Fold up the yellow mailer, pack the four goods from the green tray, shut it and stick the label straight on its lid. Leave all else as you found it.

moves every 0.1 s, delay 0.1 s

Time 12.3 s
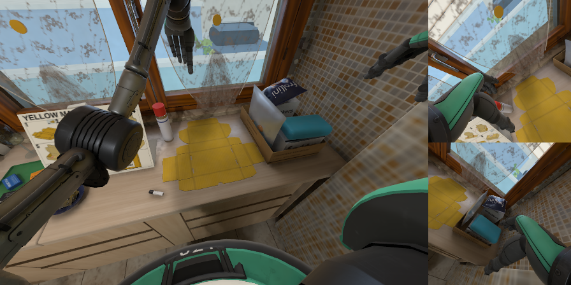C548 R607539331500600500481500598096t515488623i521606624m504606625r487607622l472604602e617562266 L480543377500600499518499402077t515512623i517395624m505445605r488440611l476429608e453546294 E489547

Lm501511470r501520457l502531454
Ll501507470
Lr501500494
Lr501500498l501500498
Rm500497500 Lr500500498l501500498
Ri498500500m500480498r500487501l500497502 Lr500500498
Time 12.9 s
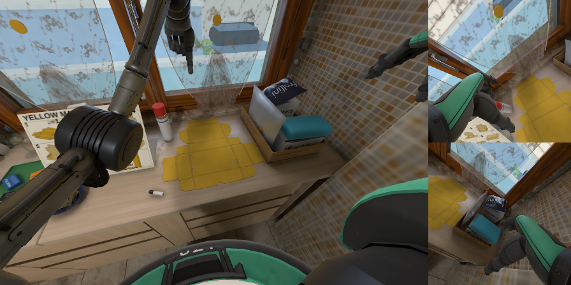C548 R607539331500600500481500598096t515488623i521606624m504606625r487607622l472604602e617562266 L480543377500600499518499402072t515512623i515395624m506456575r490460568l479461562e453546294 E489547

Ri496500500m501453483r500460494l502476507 Ll500500498
Ri495500500m502444459r502439468l506444494
Rm502459454r503448451l507438465
Ri498500500m501483466r502474452l505461454
Rr501495473l502489463
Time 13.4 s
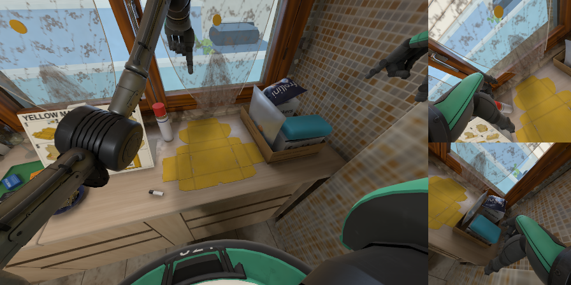C548 R607539331500600500481500598072t515488623i516604624m506545583r490541584l478541586e617562266 L480543377500600499518499402072t515512623i515395624m506456575r490460566l479461560e453546294 E489547

Rl500500487
Rr500500498l501500498
R493504502500499501500t500505501i499495501r500500499l500501498e502500496 L502506495t500495502i500510502e495507498
R478512507499496502500t500510501i499489501e505497489 L506519484501501500500t500490501i500516500e485522497
R464522512498492502500t500508501i500492501e508495484 L510533475501502500500t500489501i500516497e475534493
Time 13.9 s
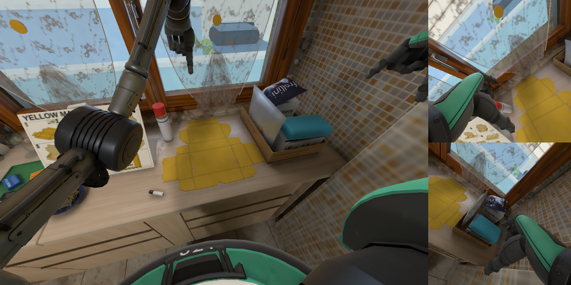C548 R605540332499600500480500598067t515490624i515602625m506543575r490540566l479539561e618561264 L481545376500600500518500402066t515510624i515400625m506456575r490460566l479461560e450549294 E489547

R457531514498490503500t500506500i500494500e506497485 L512543470501502500500t500489500i500512491e469537490
R456536514498490504500t500503500i500499500e501503491 L513548469501502500500t500490496i501511484e467533488
R456538514498491505500t500508501i500491501m501500499r500500499l501500499 L513550469501502500500t500489489i501509486e466527487
R456537515498491504500t500502500i500498500r501500500 L513550470500503500500t500488483i500503492e466520487
R457538515498490504500t500506501i500494501r500500499 L513550470500503500500t500492487i500502497e467514488
